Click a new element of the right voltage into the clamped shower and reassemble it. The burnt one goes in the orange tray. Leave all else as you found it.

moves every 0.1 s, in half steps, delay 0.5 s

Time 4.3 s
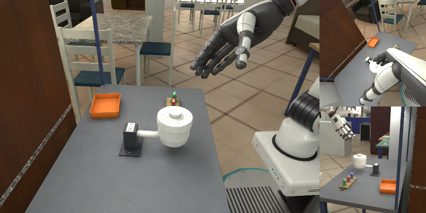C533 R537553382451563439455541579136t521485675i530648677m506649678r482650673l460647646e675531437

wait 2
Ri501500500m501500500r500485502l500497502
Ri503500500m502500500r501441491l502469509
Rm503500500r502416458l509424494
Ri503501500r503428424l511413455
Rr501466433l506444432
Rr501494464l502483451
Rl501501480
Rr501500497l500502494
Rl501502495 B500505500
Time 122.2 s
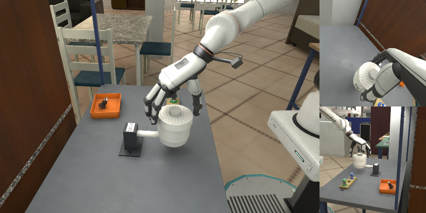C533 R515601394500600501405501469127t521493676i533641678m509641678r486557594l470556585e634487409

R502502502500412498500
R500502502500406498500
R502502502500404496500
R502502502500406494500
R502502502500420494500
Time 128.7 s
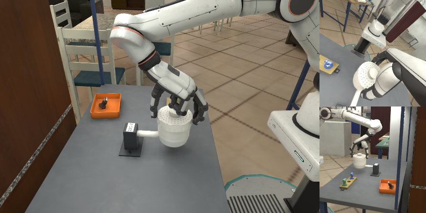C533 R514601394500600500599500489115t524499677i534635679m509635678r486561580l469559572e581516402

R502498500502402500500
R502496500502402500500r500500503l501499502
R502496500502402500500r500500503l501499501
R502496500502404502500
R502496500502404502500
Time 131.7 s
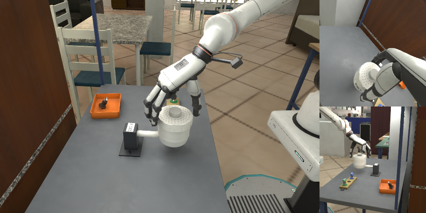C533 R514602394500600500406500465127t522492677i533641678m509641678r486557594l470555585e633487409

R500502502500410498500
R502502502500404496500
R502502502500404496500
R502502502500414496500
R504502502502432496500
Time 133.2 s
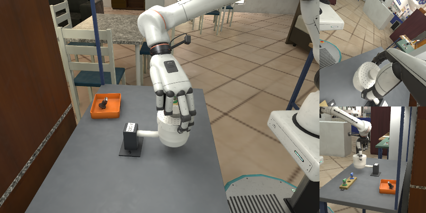C533 R514601394500600500540500408110t522499676i533630678m509630678r486557594l470555585e593504414

R504498500500546500500t503544497m499480498r500500496
R504498500500570500500t504543497i498478500m499481498r499501496l500501497
R504498500500588502500t504542498i498479500r499501496l500501497
R504498500500598502500t504541498m500482498r499501496l500501497
R504498500500598502500t504540498r500501496l500501497
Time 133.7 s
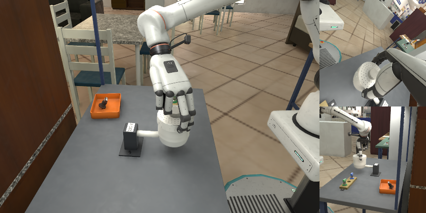C533 R514601394500600500540500408106t521502677i534629678m509629678r486557589l470556580e593504414

R504498500500592504500
R506496500500586504500
R506496500502574504500r499502499l500501499
R504496498502562502500
R504496498502554502500
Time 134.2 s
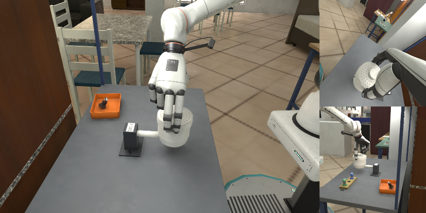C533 R514602394501600500475501403106t521502677i533629678m508629678r486558583l470558575e609495414

R504496498502546502500t505540498r500502499
R504496498502540502500
R504496498500536502500
R504496498500532502500
R504496496502530500500
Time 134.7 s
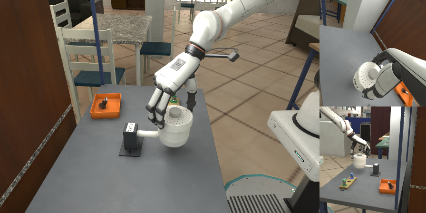C533 R514602395501600500416501446106t520502677i533629678m509629678r486560580l469560573e628488410

R504496496502528500500
R504496496500528502500
R504496496500528500500t506540498i498479500
R504496496500530500500
R504496496500532500500
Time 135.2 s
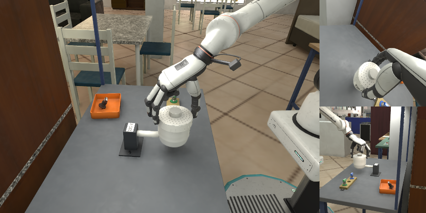C533 R514602395500600499402500481106t521502677i533629678m508629678r486561579l469560572e635487408

R504496494500538500500
R504496494502546500500
R504496494502552500500
R502498494500566500500
R502498494500584500500t506538498
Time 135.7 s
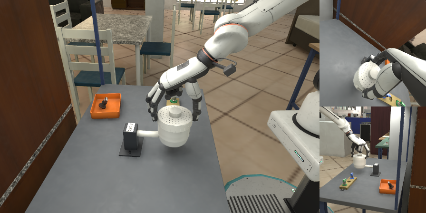C533 R514602395501600500400501508106t521502677i533629678m508629678r486561579l469560572e636487408

R502496494502594500500
R500498494502598500500
R500498496502598500500t504537498
R500498496500596498500
R500498496500596498500t503536498i499479500m501482498
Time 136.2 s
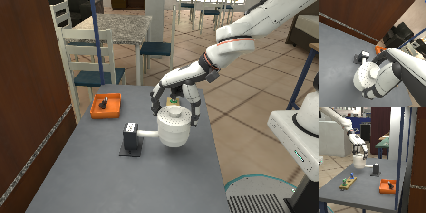C533 R514602395500600499415501553106t521503677i533630678m508630678r486561579l469560572e632488405

R500498496500596498500
R500498498500598500500t502535498m500483498
R500498500500596500500t502534499
R500500500500596498500
R500500500500598498500t501533499i498480500
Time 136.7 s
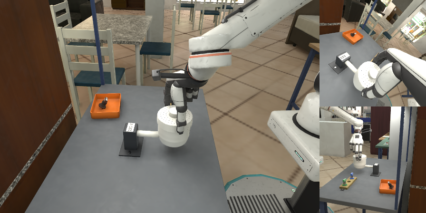C533 R515602395499600500489500599106t523503677i533630678m508630678r486561579l469560572e611495396

R500500502498598500500m500484499
R502500502498596500500
R502500502498582498500t500532499m501484499
R502500502498562498500t500528500i499484501m501487499
R502500502498540500500t500512501i500494501m500495500
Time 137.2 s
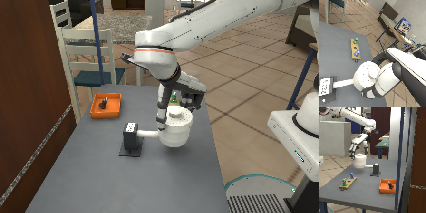C533 R515602394499600500572500570106t524502677i533630678m508630678r486561579l469560572e590508393

R504500502498518500500t501500500i500501500m499500500
R504500502500506500500t501499500i500501500m500501500
R502500502500502500500t501499500i500502500m500502500
Rt501499500i500503500m500503500
Rt501497500i500505500m500505500r500500501l500500501
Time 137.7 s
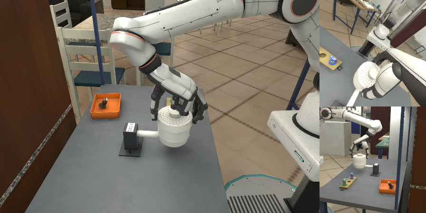C533 R514602394500600500600500498106t523502677i533630678m509629678r486561579l469560572e581516401

Rt499492500i500509500m500509500r500499502l500500504
Rt499494500i500507500r500497509l501497507
R502498502500492500500t498497500r500498505l502496508
R502498502500472500500m501502500r500498509l501497506
R502498500500448500500r500499507l500500502
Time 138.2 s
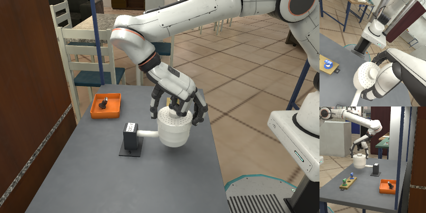C533 R514602394500600500599500489112t523498676i533632678m508631678r486561579l469560572e581516402

R502498498500422500500l500500503
R502496500500404500500
R502496500502398500500r500500501
R502496500502398502500l501500502
R500496498502398502500
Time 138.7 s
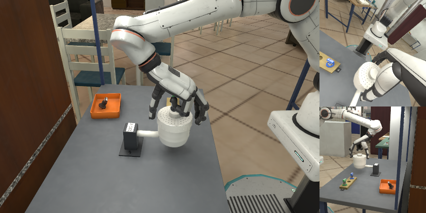C533 R514602395500600500600500498128t522492676i533641678m508640678r486558587l469556581e581516401

R500496498502398500500
R502496500502398500500
R502496500502398502500
R502496500500398502500
R502496500500398502500
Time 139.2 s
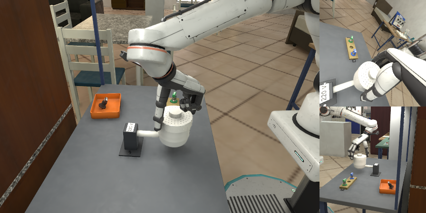C533 R515602395500600499574501568128t521492676i533641678m509641678r486557593l469556584e591508393

R502496500498400502500
R504496500498404502500
R504496500498414504500
R504496500498420504500
R502496502498432502500
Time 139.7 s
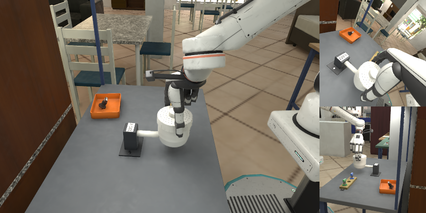C533 R514602395501600500477500597128t521492676i533641678m509641678r486557593l470556585e613494396

R502496502498446502500
R502496502498456502500
R500496502498462502500
R500498502498466502500
R500498502498470502500
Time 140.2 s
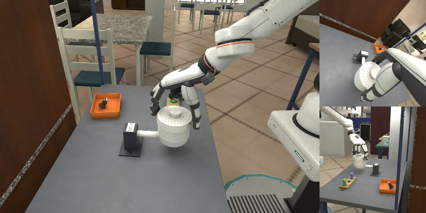C533 R515603394501600501411501546128t521492676i533641678m509641678r486557593l470556585e632488405

R500498504498472500500
R500498504498474500500
R500498502498472500500
R502498502498472500500
R500498502498470500500
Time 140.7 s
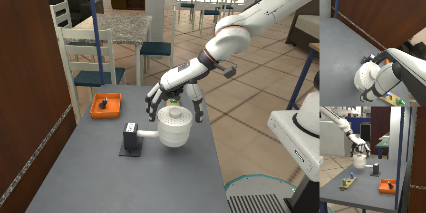C533 R515602394501600501400501505128t521492676i533641678m509641678r486557593l470556585e636487407

R500498502500466500500
R500500502500460500500
R502500502498456500500
R500498502498450500500
R502498502498440500500
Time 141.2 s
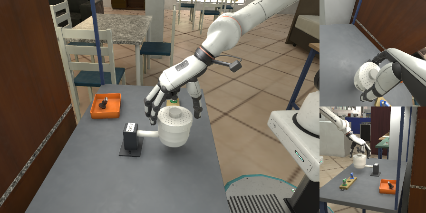C533 R515602394501600500402501478128t521492676i533641678m509641678r486557593l470556585e635487408

R502500502500432500500
R500502502500418498500
R502502502500406498500
R502502504500400496500
R502502502500400496500
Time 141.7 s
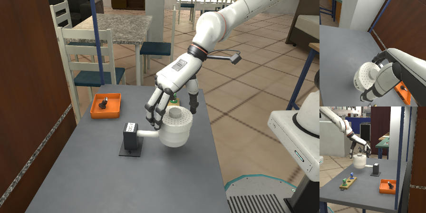C533 R514602394500600500418500442128t521492676i533641678m509641678r486557593l470556585e628488410

R502502502500414496500
R502502502500434496500t500503500i500498500m500499500
R502502502502460496500t500508500i500492500m500493500
R502502502502482496500t500513500i500488500m500488500
Ri500489500m500488500
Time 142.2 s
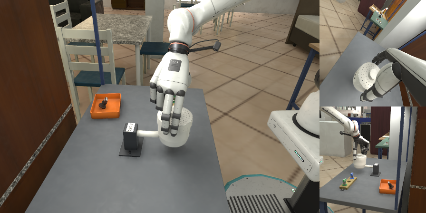C533 R514602394498600500484500401128t521492676i533641678m509641678r486557593l470556585e608495414

Rt500507501i500498501m500499500r500500499l500500499
Rt500522502i500493502m500495500r500500496l500500496
Rt501539500i499485502m499487499l501500496
Rt502544498i499480501m499482499r500500496l501501496
R504500498502518500500t503544497i499478500m500480498r500500496l501501496
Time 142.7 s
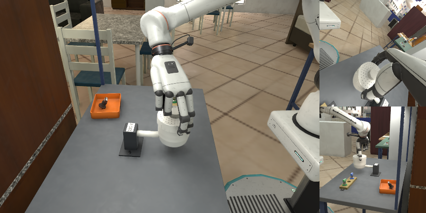C533 R514602394499600499536500407114t522499676i533633678m509634678r486557593l470556585e594504414

R504500498502542500500m500480498r500500496
R504500500500568500500r500501496l501501497
R504498500500586502500t503545496i498479500r500501496l500501497
R504498500500598502500
R504498500500600502500r499501496l500501497
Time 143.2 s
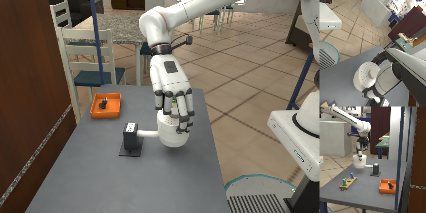C533 R514602395500600500536500407107t521503677i533631679m509631678r486557589l470556581e594504414

R504498500500592504500
R504498498502586504500t504545497r499501497l500501497
R504496498502574502500r500502498
R504496498502560502500
R504498498502552502500
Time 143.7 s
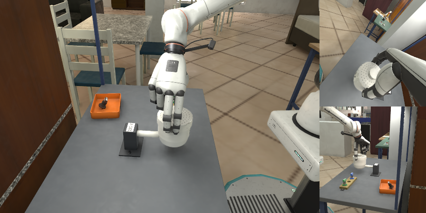C533 R514602394501600500473500404106t521502677i533630679m509630678r486558583l470558576e609495414

R504496498502546502500
R502496498502540502500
R502496498502534502500t506544496r499501500
R502496498502530500500
R502496498500530500500
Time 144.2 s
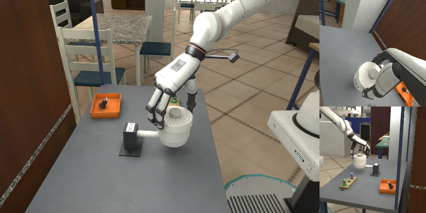C533 R514603395501600499415500447106t520503677i533630679m508630678r486560580l469559572e628488410

R502496496500528500500
R502496496502528500500
R502496496502528500500
R502496496500530500500
R502496496500534500500t506542497i498478500
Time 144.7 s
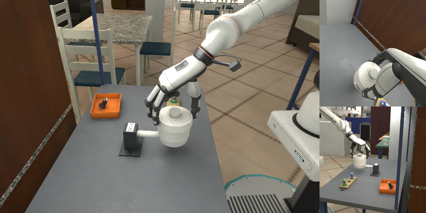C533 R514603395501600500402500481106t520503677i533631678m508631678r485561580l469559572e635487408

R502496494500538500500
R502496494500544500500t506540498m501481499
R500496496502554500500
R500496496502564500500
R500498494500578500500t505542497m500480498
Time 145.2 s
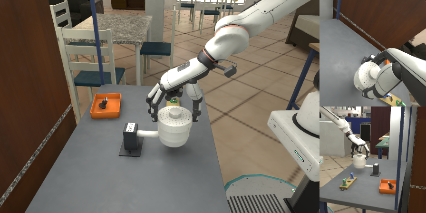C533 R515603395500600500400500509106t520504677i533631678m508631678r485561580l469559572e636487408

R500498496500590500500
R500498496502596500500
R500498496502598498500
R500498498500600498500
R500498498500600500500
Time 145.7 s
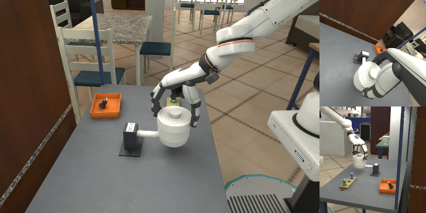C533 R515603395500600500415500553106t521504677i533632678m508631678r485561580l469559572e632488405

R500498498500598500500
R500500500500598498500t502543496i499476500m501480498
R500500502500600498500
R500500502500594500500
R502500502500578500500
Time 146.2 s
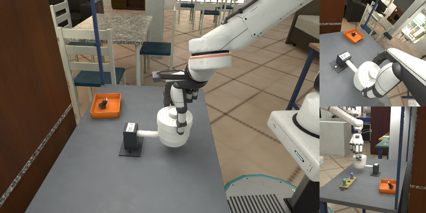C533 R515603395500600500488500599106t523504677i533632678m508631678r485561580l469559572e611495395

R504500500500558498500t505542497i497478500
R506498500498534498500t511541498m498480499
R506498498t518538499i494481501m498481499
Rt522536499i493482500m497482499
Rt523536499m497483499
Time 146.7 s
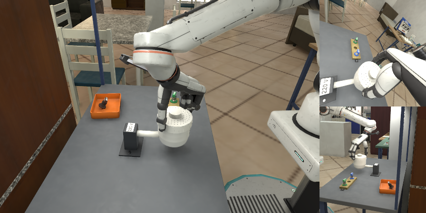C533 R514603394499600500571500570106t520504677i534631678m509631678r485561580l469559572e590509393

Rt516525501i495487501m498488500
Rt503507501i499496500m500496500
R504496502t498500500i501500500m501501500
Rt498499500i500501500m500502500
Rt499499500i500502500m500503500
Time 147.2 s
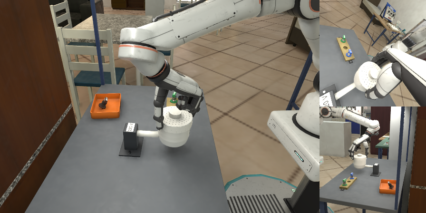C533 R514603395500600500585500553105t511505676i537630678m511631678r485561580l469559572e585512395

Rt500499500i499503500m500503500
Rt503494500i499506500m500506500r500499502l500499502
Rt508491501i498506500m499505500l501498505
R502496502t510493501i497504500m498503500r500497509l500498504
R502484500m498501500r500498506l501498507
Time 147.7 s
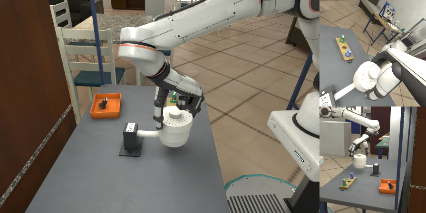C533 R514603394500600500586500551108t510502676i538631678m512632678r485561580l469559572e585512395

R502468502t504501500r500499504l501499505
R502446504t502501500r500500503l501500504
R503432510502500502500r500500503l501500502
R508424529505494510500r500500503l501500502
R514426549509486517500r500500503l500500502
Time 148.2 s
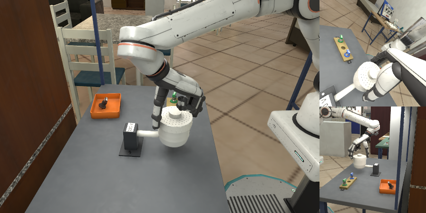C533 R514602394500600500587500549124t517493677i535639678m510639678r486559583l469557576e585512395

R519438561514482523500r500500503l500500502
R521456565516480525500
R521470565516480525500r500499502l501499501
R519476565518478525500
R519482563518478525500
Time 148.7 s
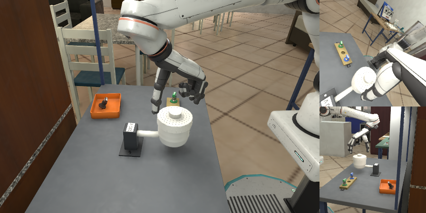C533 R515588397497600501586502550123t521494677i534639678m509639678r486558590l470556582e590508397

R519484563516480527500
R521488565516480527500
R521490567518480527500
R521492571516480525500
R520492573516480525500
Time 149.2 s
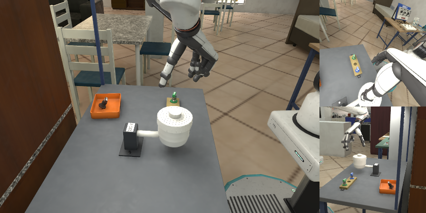C533 R518577413476596510575512565123t521494677i534639678m509639678r486557593l470556584e613493402

R520494575514484523500
R519498567511486519500
R514498551509492511500
R511498533506496506500
R505500514
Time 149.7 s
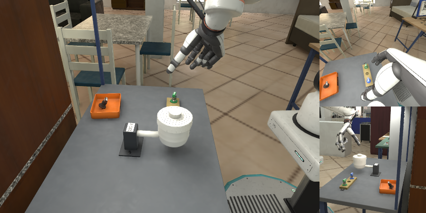C533 R521574431450585516557518580123t521494677i534639678m509639678r486557594l470555584e637487407

hold
hold
hold
R500500502
hold
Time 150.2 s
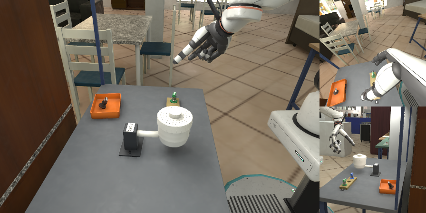C533 R524572448434574516542518589123t521494677i534639678m509639678r486557594l470555584e652486409

R500502502
hold
hold
hold
hold
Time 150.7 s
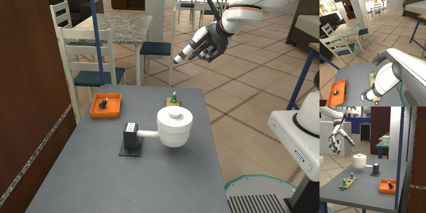C533 R524572448434573517542517589123t521494677i534639678m509639678r486557594l470555584e652486409

hold
hold
hold
hold
hold
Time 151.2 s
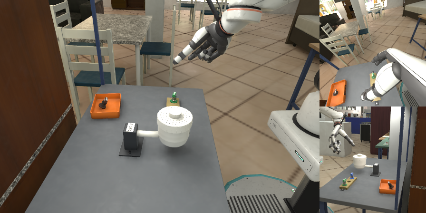C533 R524573449434573517542517589123t521494677i534639678m509639678r486557594l470555584e651486409

hold
hold
hold
hold
hold
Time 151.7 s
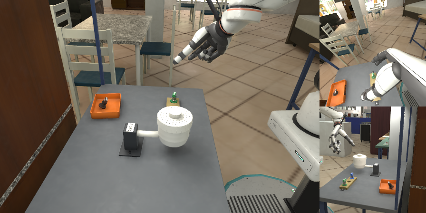C533 R524573449434573517542517589123t521494677i534639678m509639678r486557594l470555584e651486409

done
